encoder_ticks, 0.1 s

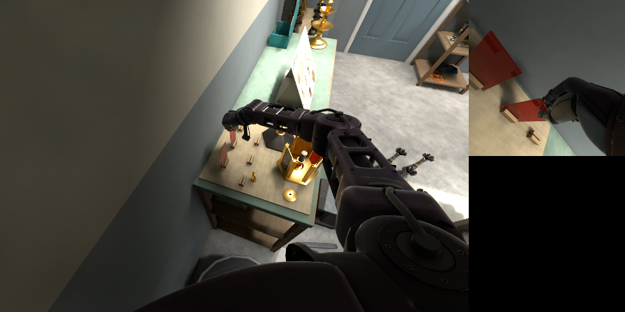R joints 62 35 -86 62 73 -27 -28, 631 -180 124, 27 -21 -94, 62 79 1, 0, tips 13 32 105, 21 44 106, 6 45 105, -8 33 56, -18 33 50. Torso joints 811. Base. Head -18 56. Camera 119 -24 719, 53 -17 -83, -31 -95 0
2753,2452,1072,2758,2878,1738,1726,0,13,32,105,21,44,106,6,45,105,-8,33,56,-18,33,50,811,0,0,2048,1844,2686

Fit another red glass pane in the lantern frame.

2753,2452,1072,2757,2879,1738,1724,0,16,55,94,18,36,101,5,36,100,-8,33,54,-18,33,49,811,0,0,2048,1845,2686
